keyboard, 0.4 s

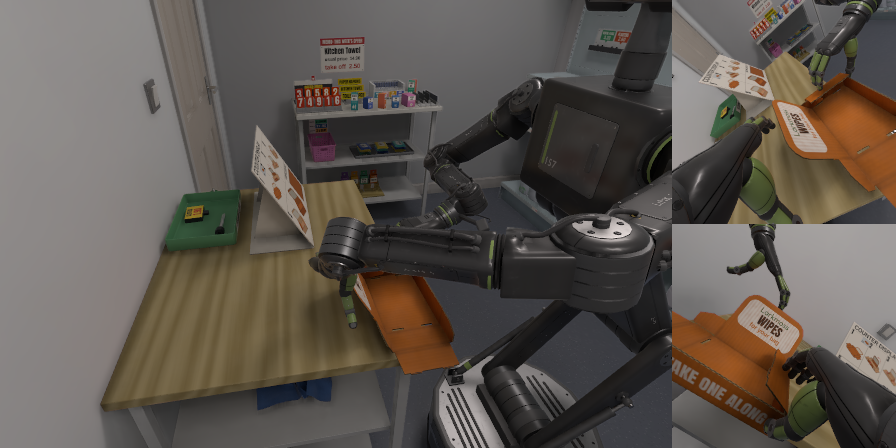R 154 559 736, -38 91 -15, -89 -41 -19, 71, tips 14 5 124, 21 94 125, 4 88 125, -12 84 122, -28 86 109. L 3 491 536, 1 100 0, 20 0 -98, 96, tips 15 36 106, 21 -130 107, 4 -131 108, -13 -131 104, -31 -125 84. Base. Camera 1433, -1 52 85, 100 2 0

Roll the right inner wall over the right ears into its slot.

R> x3 L> d11 f31 w2
